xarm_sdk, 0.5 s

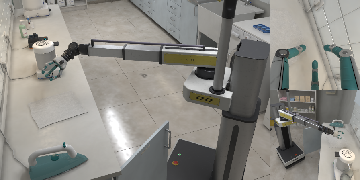R 977 416 1071, 36 81 -46, 89 -14 44, 57, tips 0 -37 147, 32 18 147, -31 18 147. Camera -251 1560 1963, 39 -74 -55, -90 -44 -3
arm.set_servo_cartesian([977.4, 416.1, 1071.0, 136.4, -50.3, 117.2])
arm.set_gripper_position(343)
arm.move_thumb(0.0, -37.2, 146.6)
arm.move_index(31.6, 18.1, 146.7)
arm.move_middle(-31.4, 18.1, 146.7)

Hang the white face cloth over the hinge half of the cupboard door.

arm.set_servo_cartesian([977.5, 416.3, 1013.5, 136.3, -50.3, 117.3])
arm.set_gripper_position(347)
arm.move_thumb(0.0, -37.2, 147.0)
arm.move_index(32.0, 18.2, 146.8)
arm.move_middle(-31.7, 18.2, 146.7)
